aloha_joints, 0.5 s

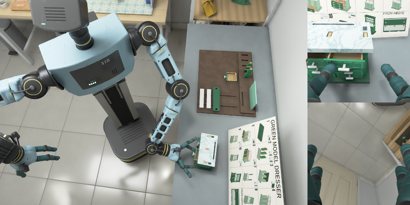R joints 46 103 -26 131 -70 99 126, 315 -356 438, 0 0 -100, 0 100 0, 112, tips 19 -66 131, 19 66 131, -19 66 131, -19 -66 131. L joints 45 14 -92 66 -9 -100 -146, 536 213 125, 60 73 -34, 77 -64 -1, 112, tips 18 92 115, 19 -92 115, -19 -43 131, -19 43 131. Torso joints 862. Base. Camera 673 15 1261, -40 13 -91, 46 88 -7
[0.786, 0.249, -1.613, 1.154, -0.161, -1.738, -2.549, 1.00, 0.018, 0.092, 0.115, 0.019, -0.092, 0.115, -0.019, -0.043, 0.131, -0.019, 0.043, 0.131, 0.797, 1.790, -0.454, 2.294, -1.217, 1.728, 2.191, 1.00, 0.019, -0.066, 0.131, 0.019, 0.066, 0.131, -0.019, 0.066, 0.131, -0.019, -0.066, 0.131, 0.862, 0.000, 0.000, 0.000]

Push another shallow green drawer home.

[0.799, 0.271, -1.606, 1.139, -0.155, -1.696, -2.557, 1.00, 0.018, 0.092, 0.115, 0.019, -0.093, 0.115, -0.019, -0.043, 0.131, -0.019, 0.043, 0.131, 0.797, 1.791, -0.455, 2.293, -1.217, 1.728, 2.190, 1.00, 0.019, -0.066, 0.131, 0.019, 0.066, 0.131, -0.019, 0.066, 0.131, -0.019, -0.066, 0.131, 0.862, 0.000, 0.000, 0.000]
